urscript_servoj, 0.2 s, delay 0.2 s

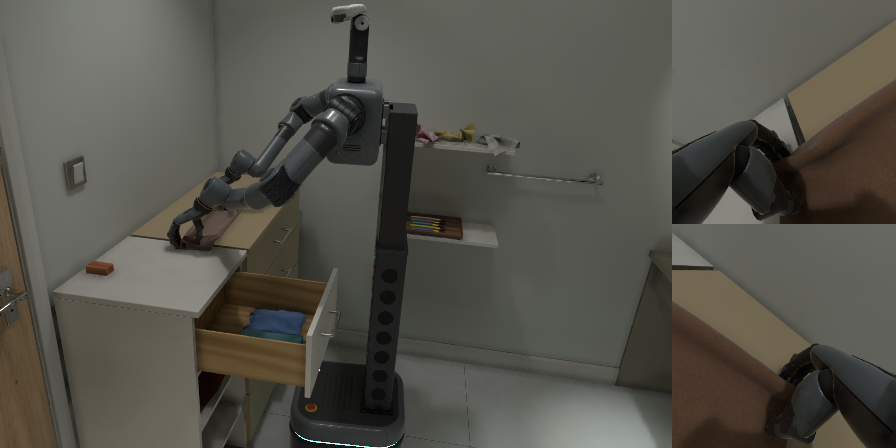R joints 51 54 -90 98 17 -51 97, 580 -160 971, -1 1 -100, 100 -9 -1, 47, tips 17 15 124, 26 78 125, 6 79 125, -15 78 121. L joints 32 50 -67 97 13 -55 79, 582 181 973, 1 0 -100, -100 -9 -1, 46, tips 17 -15 124, 26 -78 125, 6 -78 125, -15 -79 121. Torso joints 886. Base. Camera -30 1776 1735, 6 -92 -38, -99 -9 5
servoj([0.8923, 0.9346, -1.5787, 1.7057, 0.2975, -0.8936, 1.6870]) # right
rq_move(131) # right
set_thumb([0.017, 0.015, 0.124]) # right
set_index([0.026, 0.078, 0.125]) # right
set_middle([0.006, 0.079, 0.125]) # right
set_ring([-0.015, 0.078, 0.121]) # right
servoj([0.5653, 0.8731, -1.1657, 1.6921, 0.2228, -0.9565, 1.3836]) # left
rq_move(132) # left
set_thumb([0.017, -0.015, 0.124]) # left
set_index([0.026, -0.078, 0.125]) # left
set_middle([0.006, -0.078, 0.125]) # left
set_ring([-0.015, -0.079, 0.121]) # left
set_torso([0.886])
set_base([0.000, 0.000, 0.0000])

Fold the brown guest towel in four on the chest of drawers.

servoj([0.8967, 0.9393, -1.5752, 1.7114, 0.3037, -0.8963, 1.6812]) # right
set_thumb([0.017, 0.016, 0.124]) # right
set_index([0.026, 0.079, 0.124]) # right
set_ring([-0.015, 0.079, 0.121]) # right
servoj([0.5693, 0.8780, -1.1616, 1.6996, 0.2326, -0.9632, 1.3775]) # left
rq_move(130) # left
set_thumb([0.017, -0.015, 0.123]) # left
set_index([0.026, -0.079, 0.124]) # left
set_middle([0.006, -0.078, 0.124]) # left
set_ring([-0.016, -0.079, 0.121]) # left
set_base([0.000, 0.000, 0.0001])
